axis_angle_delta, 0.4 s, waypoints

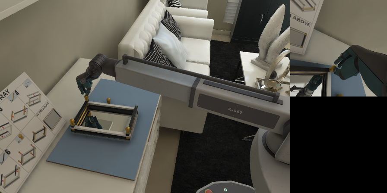R 907 -110 110, 0 1 -100, 93 -36 0, 7, tips 15 36 122, 24 59 122, 6 58 123, -9 31 79, -18 32 71. Base. Camera 365 696 839, 22 -75 -63, -96 -29 2

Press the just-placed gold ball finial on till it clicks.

position: -0.1 0.0 -1.0; gripper: 0.4; thumb: 0.0 0.2 0.0; index: 0.1 0.0 0.0; middle: 0.0 -0.2 0.0; ring: 0.0 -0.1 -0.2; little: 0.1 0.0 0.0
base: 0.0 0.0 0.0
